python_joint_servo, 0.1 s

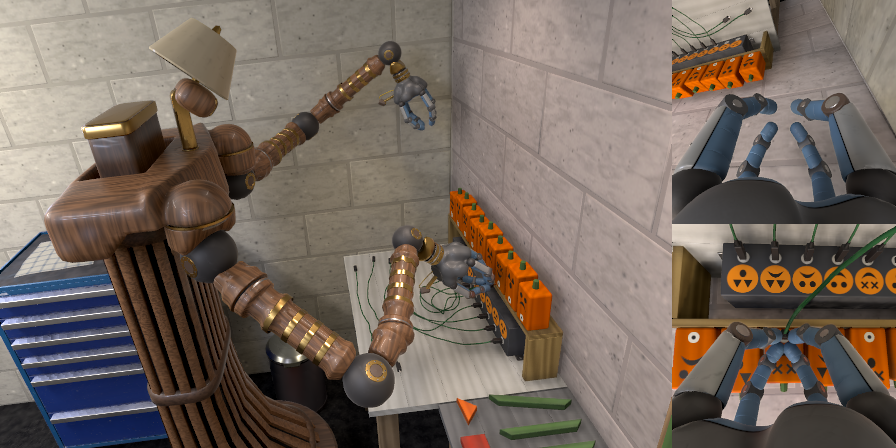R joints 40 59 -83 118 16 -86 18, 793 -83 188, 79 3 -61, 40 72 57, 8, tips 0 -17 177, 18 3 178, 1 10 173, -10 -1 173. L joints 63 93 -54 80 85 -100 -43, 772 534 499, 42 -11 -90, -45 84 -31, 34, tips 0 27 179, 27 0 178, 0 -27 179, -27 0 179. Torso joints 310. Base. Camera 364 -1204 986, 2 90 -44, 99 -7 -10
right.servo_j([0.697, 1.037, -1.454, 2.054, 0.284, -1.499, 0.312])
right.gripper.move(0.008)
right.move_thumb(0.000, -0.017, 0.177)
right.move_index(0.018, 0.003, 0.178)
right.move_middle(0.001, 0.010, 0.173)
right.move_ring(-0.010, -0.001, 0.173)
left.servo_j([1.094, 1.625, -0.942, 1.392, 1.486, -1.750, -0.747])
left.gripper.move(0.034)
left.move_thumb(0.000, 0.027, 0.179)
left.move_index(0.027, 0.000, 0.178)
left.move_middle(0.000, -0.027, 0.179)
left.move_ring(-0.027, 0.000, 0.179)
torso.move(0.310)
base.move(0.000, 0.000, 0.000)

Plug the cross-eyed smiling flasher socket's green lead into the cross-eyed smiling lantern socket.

right.servo_j([0.674, 1.051, -1.440, 2.031, 0.298, -1.521, 0.327])
right.gripper.move(0.000)
right.move_thumb(-0.001, -0.010, 0.172)
right.move_index(0.009, -0.006, 0.173)
right.move_middle(0.000, 0.008, 0.172)
right.move_ring(-0.008, 0.000, 0.172)
left.servo_j([1.094, 1.626, -0.941, 1.394, 1.487, -1.751, -0.745])
left.move_thumb(0.000, 0.026, 0.178)
left.move_index(0.027, 0.000, 0.179)
